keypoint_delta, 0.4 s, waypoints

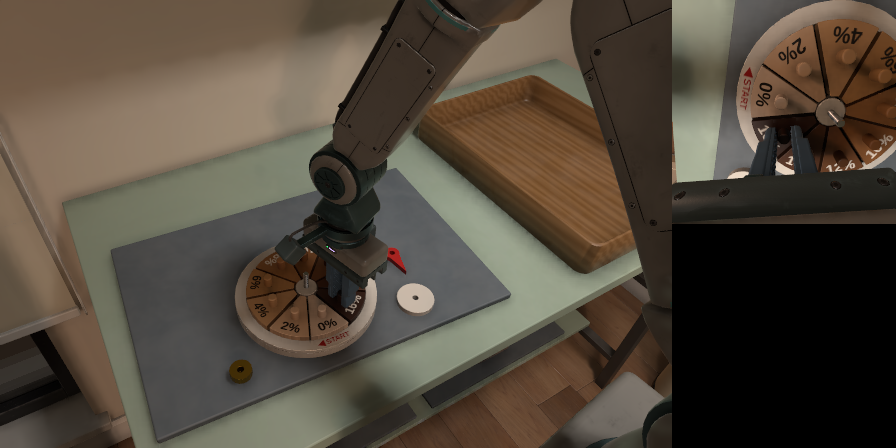R 23 587 481, 0 100 0, -71 0 70, 15. Base. Camera 639, 2 69 73, 100 -3 0

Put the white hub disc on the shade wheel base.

R500488500506499494494499506 B500500500
